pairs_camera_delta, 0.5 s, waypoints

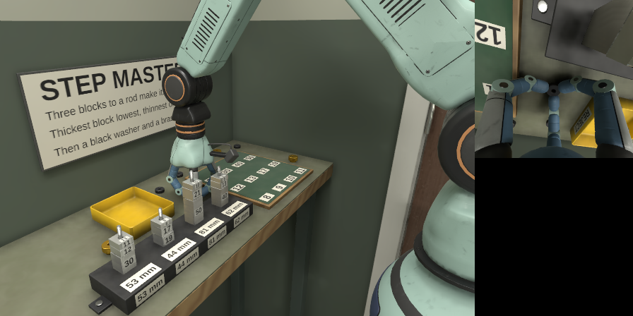R -94 91 729, 1 92 38, -77 25 -59, 17, tips 0 -18 132, 14 8 132, -13 8 132. Base. Camera 354, -1 -92 -38

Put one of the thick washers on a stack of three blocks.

position x=+9 y=-66 z=-39 grip=-15 thumb thumb_x=+0 thumb_y=+2 thumb_z=-1 index index_x=-4 index_y=-2 index_z=-3 middle middle_x=+4 middle_y=-2 middle_z=-2 | base forward=+0 left=+0 turn_left=+0.0
